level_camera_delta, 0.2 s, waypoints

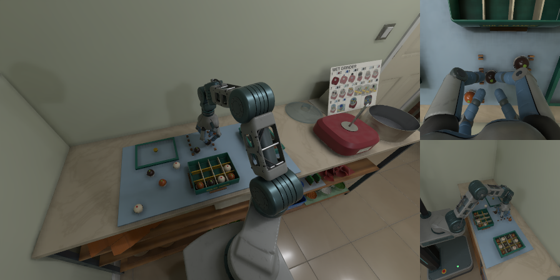R -9 638 625, 0 100 0, -89 0 46, 36, tips 0 -27 157, 27 0 157, 0 27 157, -27 0 157. Base. Camera 704, 0 73 69, 100 0 0

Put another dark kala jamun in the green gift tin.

R498506498500500500499t500500500i500500500m500500500r501500500 B500500500
